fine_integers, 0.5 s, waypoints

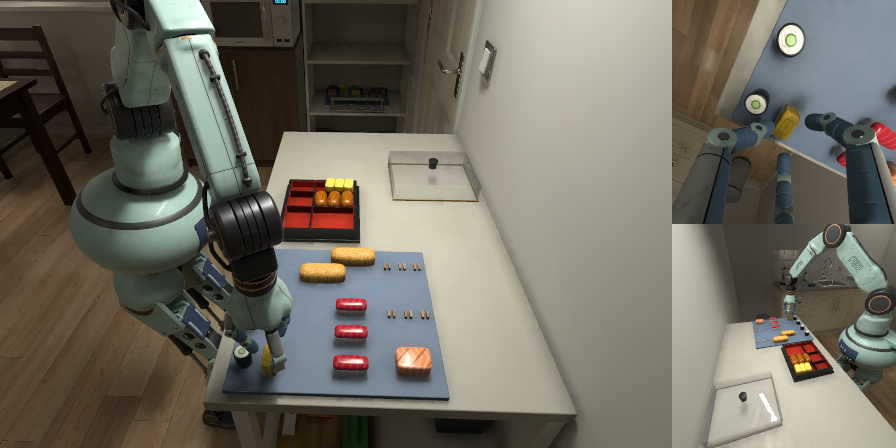R 299 -430 68, -1 0 -100, 100 2 -1, 46, tips 0 -21 147, 31 18 147, -31 18 147. Base. Camera 424 -834 641, -2 79 -62, 100 3 0
29853,-42970,6811,-21900,-22427,14,4560,0,-2106,14718,3100,1763,14686,-3090,1781,14664,0,0,0

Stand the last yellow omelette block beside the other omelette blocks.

29912,-42888,4061,-21815,-22540,42,4547,0,-2071,14714,3113,1760,14680,-3104,1778,14658,-18,8,-1
